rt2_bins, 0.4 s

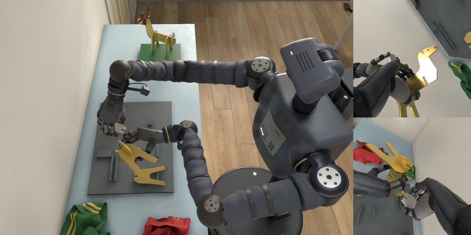R 623 -184 234, -4 -5 -100, 66 74 -6, 33, tips 15 20 124, 22 70 126, 4 67 125, -12 62 122, -28 64 109. L 602 -80 207, 81 58 -8, -58 82 4, 44, tips 14 -16 124, 20 -75 126, 5 -75 125, -12 -75 122, -28 -70 109. Base. Camera 571 470 1153, -14 -57 -81, -97 25 0

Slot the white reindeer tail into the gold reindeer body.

0 149 167 161 124 129 102 206 128 128 128 128 128 128 128 128 128 128 128 128 128 128 128 128 128 128 128 128 128 176 128 128 128 128 128 128 128 128 128 128 128 128 128 128 128 128 128 128
